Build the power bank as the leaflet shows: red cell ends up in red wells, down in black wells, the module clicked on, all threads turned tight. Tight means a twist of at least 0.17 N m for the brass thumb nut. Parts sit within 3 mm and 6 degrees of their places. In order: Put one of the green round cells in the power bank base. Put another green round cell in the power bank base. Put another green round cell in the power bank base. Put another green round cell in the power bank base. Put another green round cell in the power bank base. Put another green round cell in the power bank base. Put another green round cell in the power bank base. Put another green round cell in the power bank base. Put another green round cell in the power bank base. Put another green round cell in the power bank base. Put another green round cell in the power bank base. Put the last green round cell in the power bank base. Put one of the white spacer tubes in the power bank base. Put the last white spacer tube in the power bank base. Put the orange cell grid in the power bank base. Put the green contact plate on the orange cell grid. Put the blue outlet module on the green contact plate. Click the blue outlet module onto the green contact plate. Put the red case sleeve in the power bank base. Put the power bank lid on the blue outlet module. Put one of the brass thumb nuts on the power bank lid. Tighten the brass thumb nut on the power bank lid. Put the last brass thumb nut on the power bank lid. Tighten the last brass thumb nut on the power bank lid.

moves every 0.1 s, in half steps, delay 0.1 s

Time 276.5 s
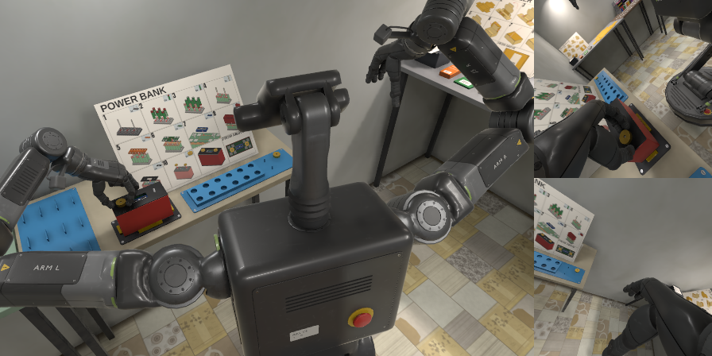C543 R565604442500600500473500596096t515488623i521606624m504606625r487607622l472604602e632607409 L402664410499600500418499442027t515477624i524436625m506433625r490459556l478458551e379626321

L499500502500388500500
L500500503502392501500t501497500
L500500503502392501500
L500500500502392501500t500499500i500497500
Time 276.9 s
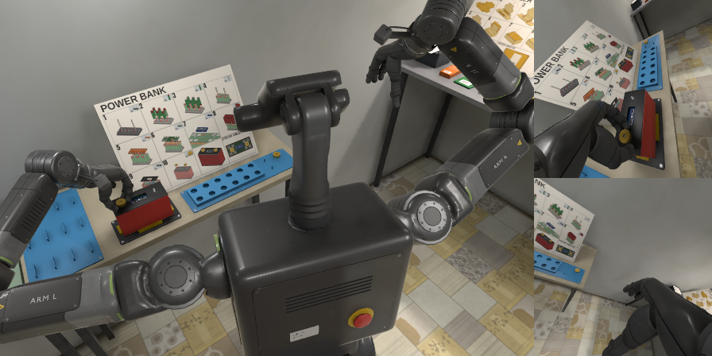C543 R565604442500600500473500596096t515488623i521606624m504606625r487607622l472604602e632607409 L402663410500600499480499402025t516474624i524436625m506433625r490459556l478458551e381631312

L500500500502392501500
L499500502502390501500
Re498500499 L499500502500388500500e486444575
L499500502500384500500t501501500
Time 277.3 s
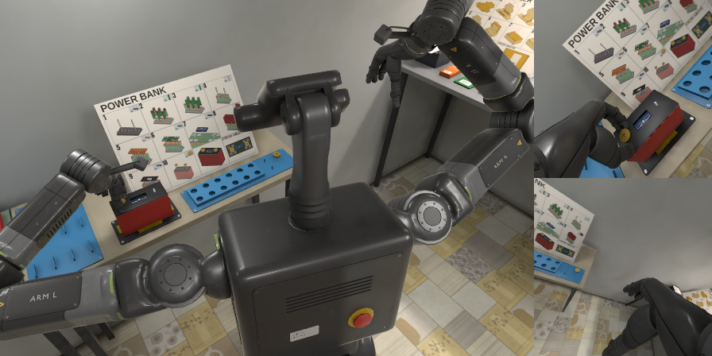C543 R565604442500600500473500596096t515488623i521606624m504606625r487607622l472604602e632607409 L402664410501600500551500414025t515474624i524434625m506433625r490459556l478458551e379626320

L497500500499380502500
L500500500499378502500e511422626
L502500501498390503500
L500500500498432503500i499500501
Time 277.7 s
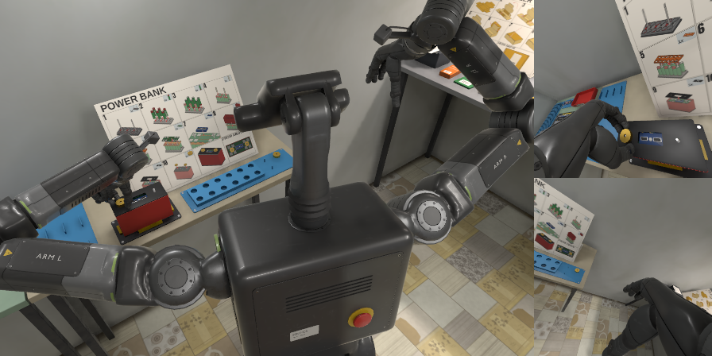C543 R565604442500600500473500596096t515488623i521606624m504606625r487607622l472604602e632607410 L402664410501600501597499477026t516474624i524434625m506433625r490459556l478458551e381611342

L500500500499474502500
L500500497
hold
L500500497t499501500i501501500r500501505l500502504
